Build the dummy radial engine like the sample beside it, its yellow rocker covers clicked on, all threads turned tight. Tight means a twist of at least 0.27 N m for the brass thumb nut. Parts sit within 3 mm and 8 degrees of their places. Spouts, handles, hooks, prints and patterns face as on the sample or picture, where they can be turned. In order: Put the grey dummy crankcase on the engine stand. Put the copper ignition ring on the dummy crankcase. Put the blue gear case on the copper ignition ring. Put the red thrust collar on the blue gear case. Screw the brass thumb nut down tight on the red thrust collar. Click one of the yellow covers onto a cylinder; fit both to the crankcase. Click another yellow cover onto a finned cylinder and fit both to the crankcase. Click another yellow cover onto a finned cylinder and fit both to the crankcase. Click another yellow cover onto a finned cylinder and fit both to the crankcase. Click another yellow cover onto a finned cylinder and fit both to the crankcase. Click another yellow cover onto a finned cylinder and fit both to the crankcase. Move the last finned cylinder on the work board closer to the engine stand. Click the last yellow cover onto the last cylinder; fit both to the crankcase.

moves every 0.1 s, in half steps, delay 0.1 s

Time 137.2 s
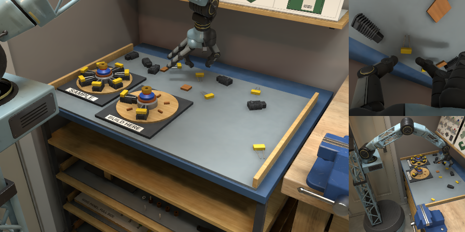C533 R525660603499596527400500496046t500465676i530625657m500533678r470623659e478525505

R498502501500500500500
hold
hold
hold
hold
R499514498
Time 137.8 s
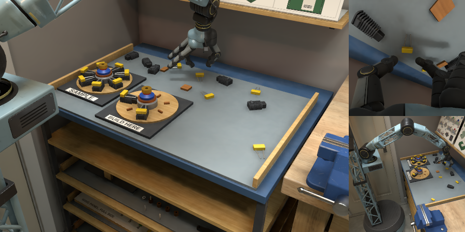C533 R524660603499596527400500495046t500465676i530625657m500533678r470623659e478525505

R499530498500502500500
R499540498500504500500
R500536500
R497528499500502500500
R500518500
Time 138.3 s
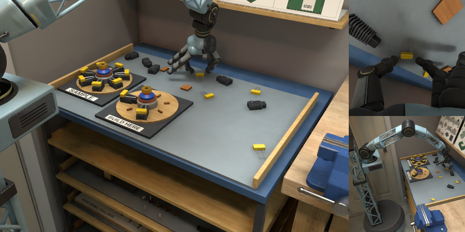C533 R524669603499596527400500497046t500465676i530625657m500533678r470623659e479529507

R500508500
hold
R500502500
hold
hold
